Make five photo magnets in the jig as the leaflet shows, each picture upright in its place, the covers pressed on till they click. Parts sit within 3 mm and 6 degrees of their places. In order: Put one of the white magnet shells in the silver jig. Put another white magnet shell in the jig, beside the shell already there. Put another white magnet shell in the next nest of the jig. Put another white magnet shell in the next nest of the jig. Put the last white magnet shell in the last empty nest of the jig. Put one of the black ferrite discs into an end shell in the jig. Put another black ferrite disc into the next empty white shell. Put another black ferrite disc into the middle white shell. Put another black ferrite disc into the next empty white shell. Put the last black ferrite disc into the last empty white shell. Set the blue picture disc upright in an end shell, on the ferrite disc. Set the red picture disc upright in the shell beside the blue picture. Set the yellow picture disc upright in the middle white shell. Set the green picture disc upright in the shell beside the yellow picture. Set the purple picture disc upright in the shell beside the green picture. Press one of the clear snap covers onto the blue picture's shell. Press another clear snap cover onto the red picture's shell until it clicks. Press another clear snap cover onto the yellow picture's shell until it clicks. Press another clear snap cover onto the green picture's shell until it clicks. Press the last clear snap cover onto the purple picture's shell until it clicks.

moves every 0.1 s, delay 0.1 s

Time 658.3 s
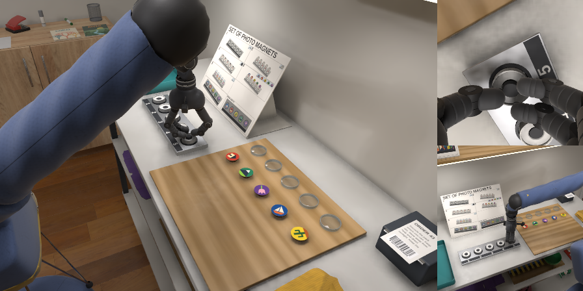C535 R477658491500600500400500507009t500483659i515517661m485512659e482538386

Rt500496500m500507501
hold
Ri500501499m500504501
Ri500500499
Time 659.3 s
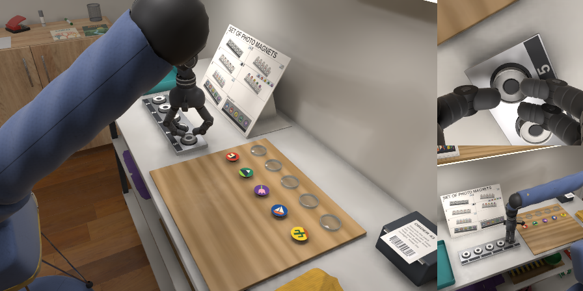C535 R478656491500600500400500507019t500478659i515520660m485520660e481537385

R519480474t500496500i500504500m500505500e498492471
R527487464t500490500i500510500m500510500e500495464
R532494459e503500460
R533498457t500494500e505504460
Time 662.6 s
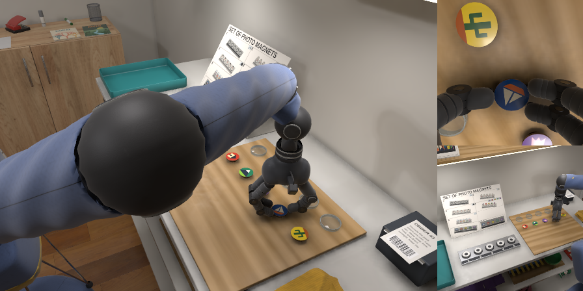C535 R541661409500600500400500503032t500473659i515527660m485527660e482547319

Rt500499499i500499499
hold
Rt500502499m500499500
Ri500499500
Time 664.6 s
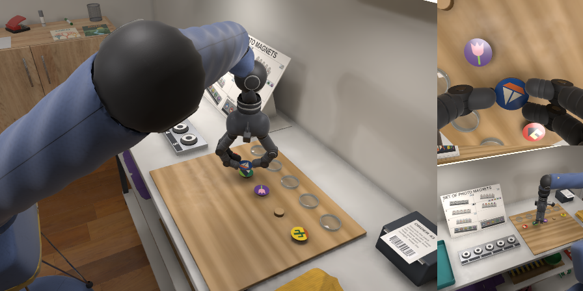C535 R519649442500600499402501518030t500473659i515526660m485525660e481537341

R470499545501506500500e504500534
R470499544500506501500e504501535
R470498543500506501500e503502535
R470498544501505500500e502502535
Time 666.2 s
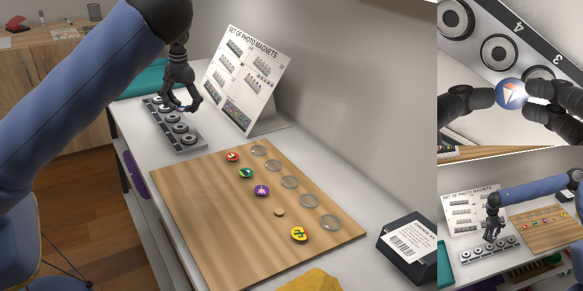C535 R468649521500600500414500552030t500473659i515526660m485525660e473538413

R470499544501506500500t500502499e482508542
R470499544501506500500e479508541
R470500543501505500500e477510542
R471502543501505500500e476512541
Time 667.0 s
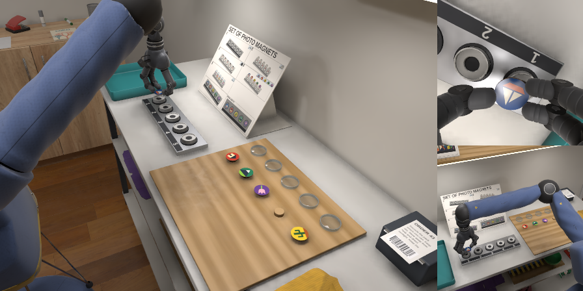C535 R444652558500600500425500566030t500473659i515526660m485525660e454547448

R499506501
R499502499500500500500t500502499
hold
hold
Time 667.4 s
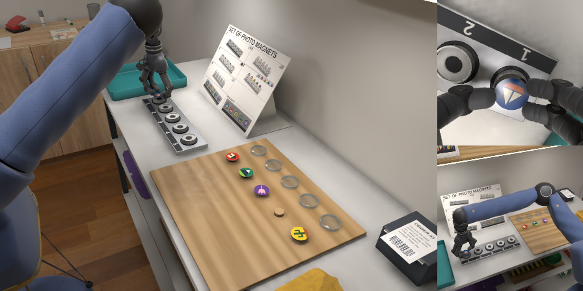C535 R443656560500600500426500568030t500473659i515526660m485525660e454549451

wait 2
R499498498
hold
R500499499
hold
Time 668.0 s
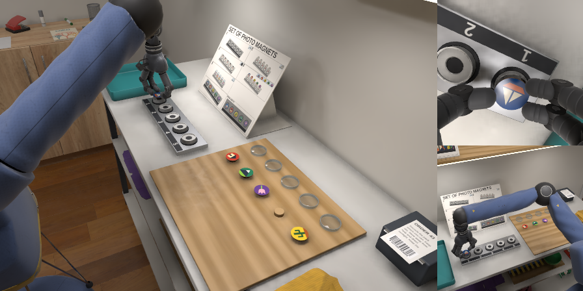C535 R443656560500600500426500568030t500473659i515526660m485525660e455549451

hold
R499501500
R499504500
R499505500
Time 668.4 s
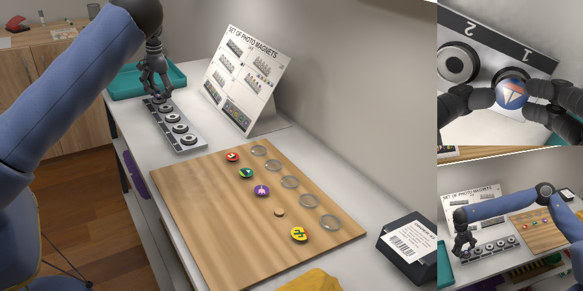C535 R443657560500600500426500568030t500473659i515526660m485525660e455550451

R499503500i500498499m500499500
R499501500t500501500i500499500m500499500
Rt500499500i500501500m500501500
Rt500497500i500502500m500502500
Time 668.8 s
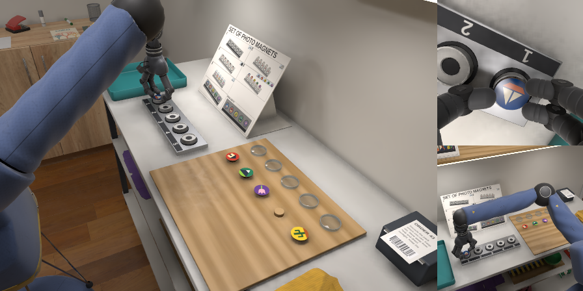C535 R443659560500600500426500568030t500473659i515526660m485525660e455551451

Rt500496500i500504500m500504500
Rt500497500
hold
hold
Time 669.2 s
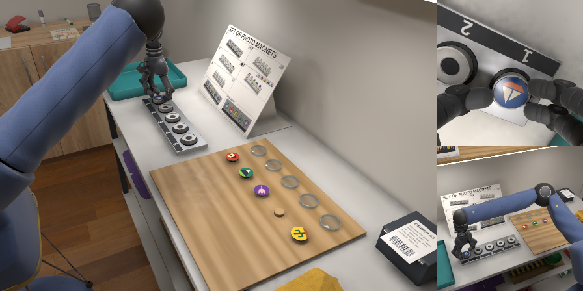C535 R443659560500600500426500568036t500469659i515528660m485528660e455551451

hold
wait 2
R500491499
R501483497
R508478488
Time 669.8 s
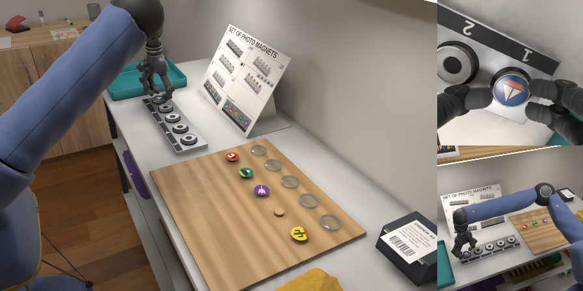C535 R443656560500600500426500568037t500469659i515529660m485528660e455550451

R516479477t500499500i500501500m500502500e507481476
R524485466500501500500e514481467
R528492461e522488463
R530497459e527495462
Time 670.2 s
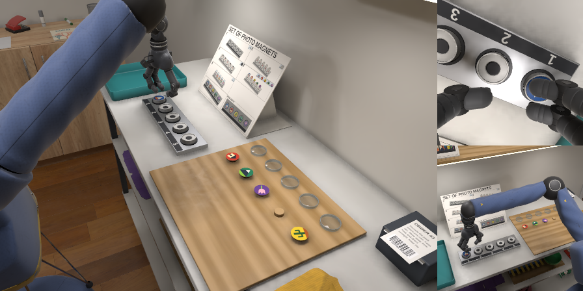C535 R451649548501600500427500568039t500469659i515530660m485530660e458542441

R530499459e525497463
R529499460e523498463
R529498460e521498463
R529499459e519498463
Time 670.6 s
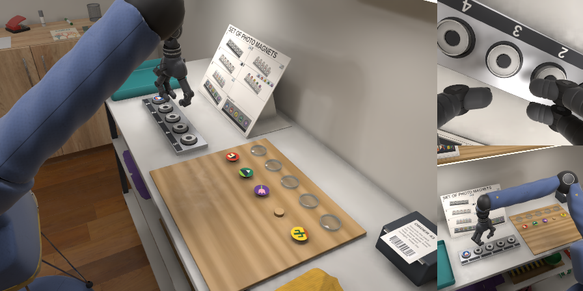C535 R465649530500600501427500568039t500468659i515530660m485530660e469540423

R529499459499501500500e517498463
R529499460e516499463
R530499460e515500463
R530499461e513500463
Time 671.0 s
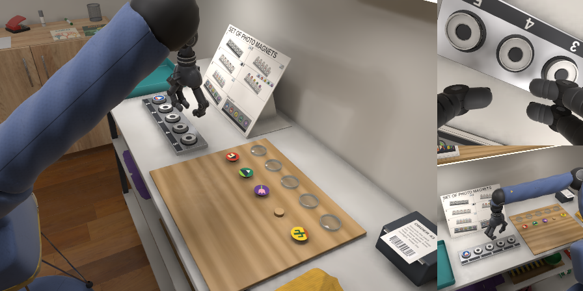C535 R478649512500600500427500569039t500468659i515530660m485530660e477539405

R529499461e511500464
R529499460e510501463
R529499460500501500500e509501464
R529498460
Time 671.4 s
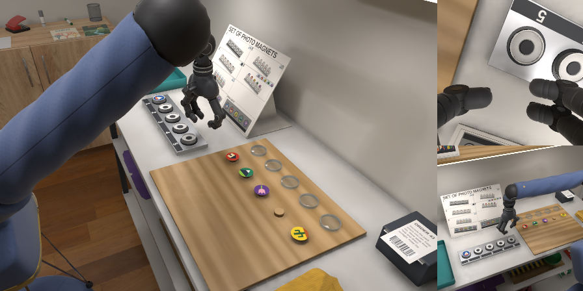C535 R492649494500600500428500569040t500468659i515530660m485530660e482538387

R529498460
R529501461
R529504462499501499500e504504470
R525509466e504505475
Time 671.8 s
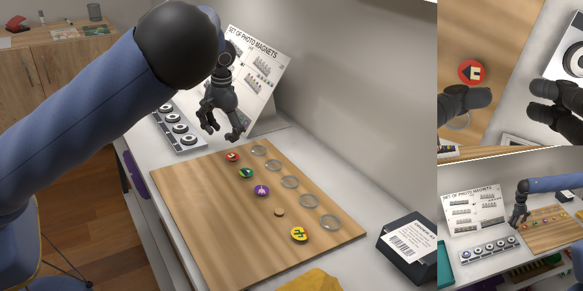C535 R505650476499600501428499570040t500468659i515530660m485530660e485540370

R520512472
R511513484
R504513494
R499507500
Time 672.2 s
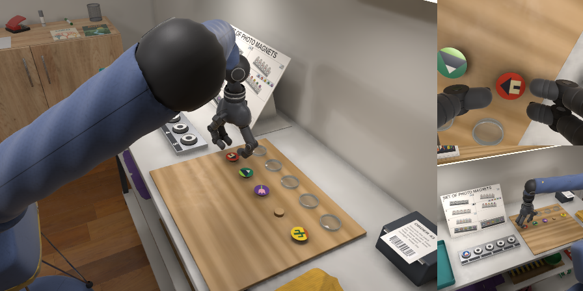C535 R512655465500600501429499570040t500468659i515530660m485530660e487543360

hold
R499499500
hold
R499499500
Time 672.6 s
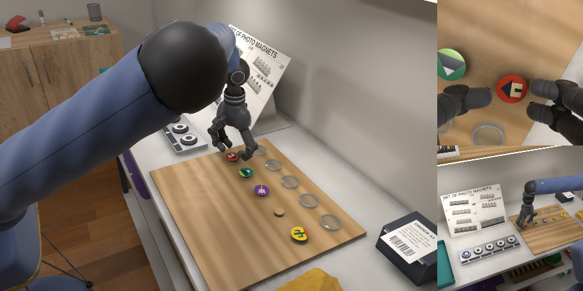C535 R513657465500600500429500570040t500468659i515530660m485530660e488544360

hold
R498498501
R498498502
hold
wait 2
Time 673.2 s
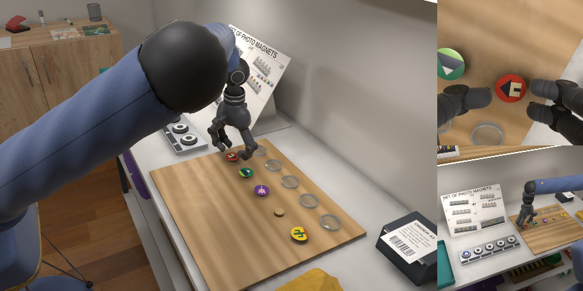C535 R512657466500600500429500570040t500468659i515530660m485530660e488544361

R499504500
R499509500
R499509500
R499506501
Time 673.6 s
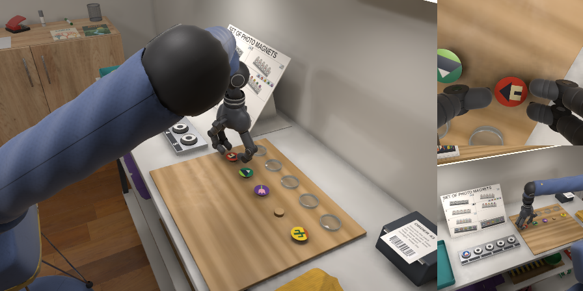C535 R512660466500600500429500570040t500468659i515530660m485530660e489545361

hold
hold
Rt500505500i500496500m500495500
R499499500t500506500i500495500
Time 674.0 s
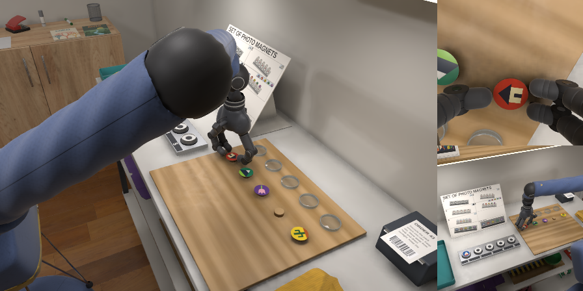C535 R512661466500600500429500570039t500468659i515530660m485530660e490546361

Ri500495500m500495500
Rt500503500i500495500m500495500
Rt500498499i500499499m500499499
Rt500499499i500499499m500499499
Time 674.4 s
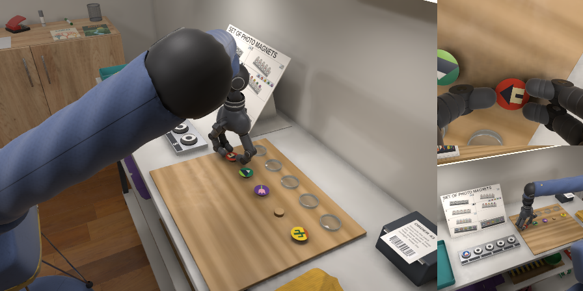C535 R512661466500600500429500570030t500473659i515526661m485525661e490546361

hold
Rt500502500i500498500m500498500
hold
hold
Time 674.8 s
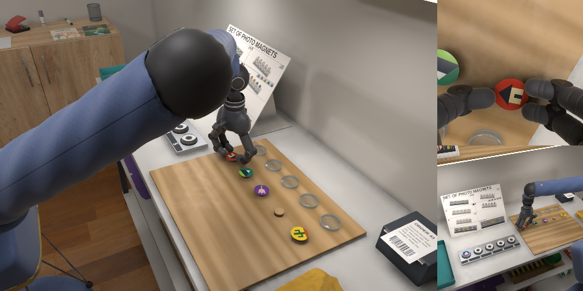C535 R512661466500600500429500570030t500472659i515525660m485524660e490546361

Rt500502499
R499497500
R499490500i500498499e497495501
R497482502
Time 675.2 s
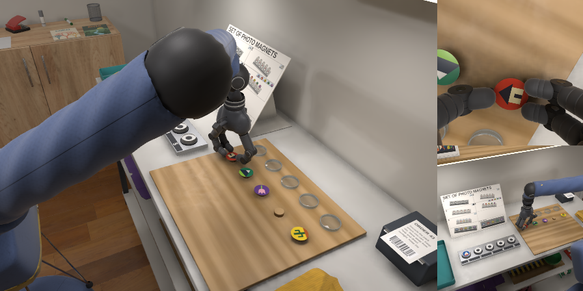C535 R513661466500600500429500570030t500472659i515525660m485524660e490546361

R489476512500496500500
R481475522500491500500
R473481532499486500500e489486529
R468487539499481500500e489488535
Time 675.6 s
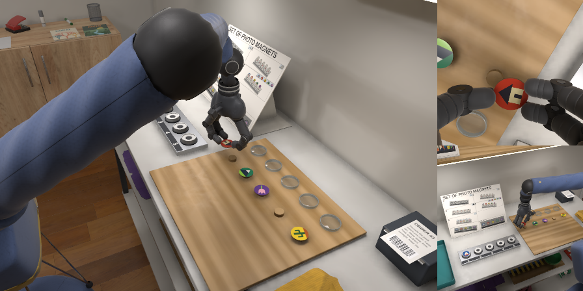C535 R507651472500600500422500563030t500472659i515525660m485524660e486541365

R466493542500480500500e490492537
R466497541500480500500e491495537
R466498540500480500500t500503499m500498499e490496537
R466499541501480500500e489496537
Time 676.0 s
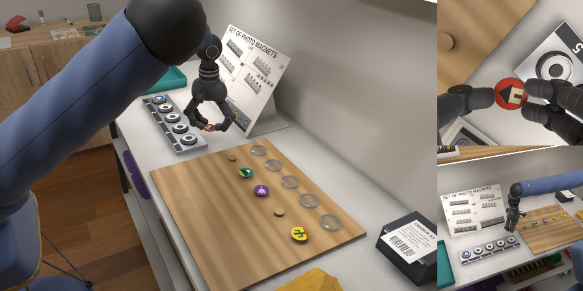C535 R493649490500600499407500536030t500472659i515525660m485524660e481535381

R466499541501480500500
R465499541501480500500
R465499542500480500500
R466499541500480500500e481497540
